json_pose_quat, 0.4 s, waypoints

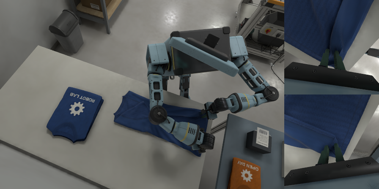R 585 -54 20, 4 -1 -100, 5 100 -1, 18. L 374 67 19, -3 -17 -98, -99 11 1, 17. Base. Camera 668 -468 1159, -41 10 -91, 16 99 4
{"right": {"position": [0.585, -0.054, 0.020], "rotation": [0.020, 0.023, 1.000, -0.006], "gripper": 0.018}, "left": {"position": [0.374, 0.067, 0.019], "rotation": [0.068, 0.665, -0.742, 0.056], "gripper": 0.017}, "base": [0.000, 0.000, 0.000]}

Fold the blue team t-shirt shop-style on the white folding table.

{"right": {"position": [0.585, -0.049, 0.021], "gripper": 0.010}, "left": {"position": [0.369, 0.068, 0.019], "gripper": 0.009}}
